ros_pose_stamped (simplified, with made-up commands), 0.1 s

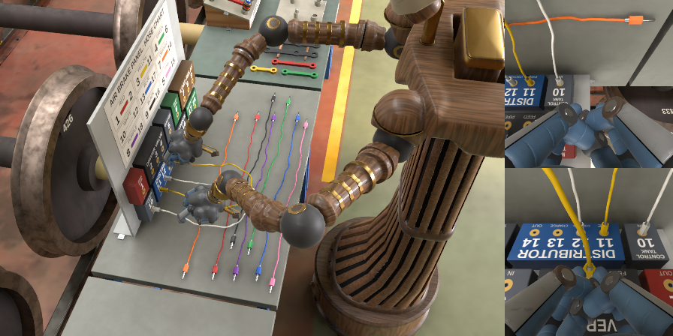R 846 154 205, 46 0 -89, 62 71 33, 0, tips 0 28 134, -29 2 101, 4 16 174, -15 -4 174. L 720 384 199, 57 0 -82, -58 71 -40, 0, tips 0 -28 135, -29 -2 100, 0 -27 179, -27 0 179. Base. Camera 221 1337 1705, 17 -62 -77, -98 -22 -4
right_pose: {position: {x: 0.8465, y: 0.1542, z: 0.2052}, orientation: {x: 0.370, y: 0.898, z: 0.091, w: 0.218}}
right_gripper: {position: 0.0000}
right_thumb: {thumb_x: 0.0000, thumb_y: 0.0281, thumb_z: 0.1344}
right_index: {index_x: -0.0293, index_y: 0.0020, index_z: 0.1009}
right_middle: {middle_x: 0.0043, middle_y: 0.0161, middle_z: 0.1742}
right_ring: {ring_x: -0.0147, ring_y: -0.0040, ring_z: 0.1736}
left_pose: {position: {x: 0.7198, y: 0.3840, z: 0.1988}, orientation: {x: -0.365, y: 0.881, z: -0.113, w: 0.277}}
left_gripper: {position: 0.0000}
left_thumb: {thumb_x: 0.0000, thumb_y: -0.0279, thumb_z: 0.1350}
left_index: {index_x: -0.0294, index_y: -0.0019, index_z: 0.1004}
left_middle: {middle_x: 0.0003, middle_y: -0.0273, middle_z: 0.1787}
left_ring: {ring_x: -0.0269, ring_y: 0.0002, ring_z: 0.1791}
base: {forward: 0.0000, left: 0.0000, turn_left: 0.000}

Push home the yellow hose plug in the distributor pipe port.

right_pose: {position: {x: 0.8537, y: 0.1533, z: 0.2042}, orientation: {x: 0.364, y: 0.896, z: 0.098, w: 0.234}}
right_thumb: {thumb_x: 0.0000, thumb_y: 0.0344, thumb_z: 0.1219}
right_index: {index_x: -0.0254, index_y: 0.0000, index_z: 0.1139}
right_middle: {middle_x: -0.0037, middle_y: 0.0040, middle_z: 0.1662}
right_ring: {ring_x: -0.0029, ring_y: 0.0049, ring_z: 0.1659}
left_pose: {position: {x: 0.7197, y: 0.3838, z: 0.1990}, orientation: {x: -0.365, y: 0.881, z: -0.113, w: 0.277}}
left_thumb: {thumb_x: 0.0000, thumb_y: -0.0346, thumb_z: 0.1214}
left_index: {index_x: -0.0255, index_y: 0.0000, index_z: 0.1130}
left_middle: {middle_x: 0.0003, middle_y: -0.0266, middle_z: 0.1784}
left_ring: {ring_x: -0.0270, ring_y: 0.0002, ring_z: 0.1791}
base: {forward: 0.0002, left: 0.0001, turn_left: 0.000}
